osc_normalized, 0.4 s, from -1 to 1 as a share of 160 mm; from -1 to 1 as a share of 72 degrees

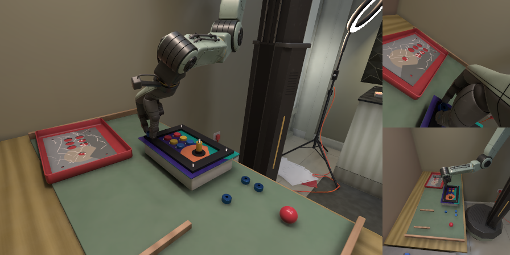R 479 269 893, 0 0 -100, 35 -94 0, 10, tips 21 36 149, 22 76 150, 9 54 76, -13 52 67. Base. Camera 525 861 1166, -26 -87 -41, -96 27 3

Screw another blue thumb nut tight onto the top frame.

[0.000, 0.000, 0.000, 0.000, 0.000, 0.000, 0.51, -0.007, -0.074, 0.000, -0.013, 0.074, 0.000, -0.003, -0.009, 0.066, 0.000, -0.024, 0.061, 0.000, 0.000, 0.000]
